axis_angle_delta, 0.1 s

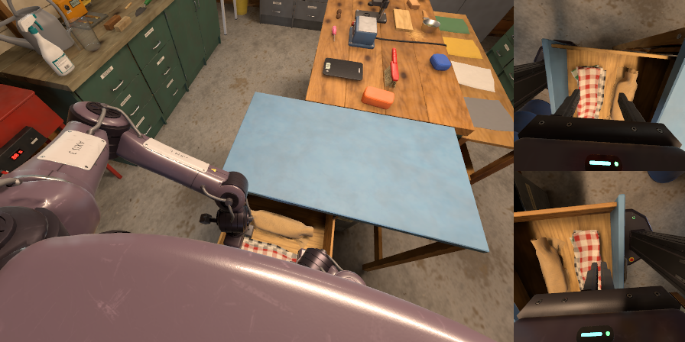R 209 -91 895, 0 0 -100, -100 0 0, 5. L 275 117 921, 6 0 -100, 100 1 6, 71. Base. Camera 119 18 1619, 50 14 -86, 27 -96 0

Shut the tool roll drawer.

right position: -3.1 0.0 0.2; rotation: -0.16 0.98 -0.08 0.1; gripper: 0.5
left position: 0.1 3.0 2.0; rotation: 0.00 -1.00 -0.01 1.0; gripper: 7.5
base: 0.0 0.0 0.0
